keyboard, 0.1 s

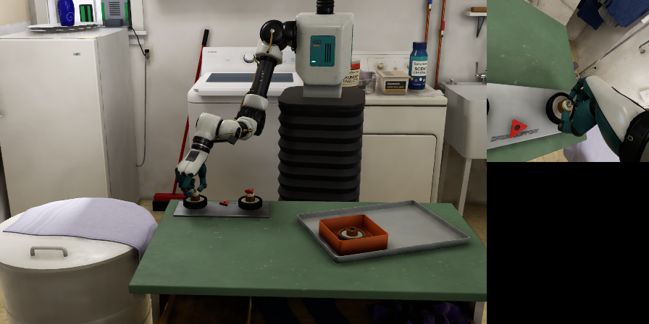R -155 625 1592, 0 100 0, -54 0 -84, 17, tips 17 24 106, 17 69 107, 6 43 74, -10 41 64, -22 39 59. Base. Camera 1494, 0 31 95, 100 1 0

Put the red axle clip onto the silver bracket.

> r2 index 0 1 0
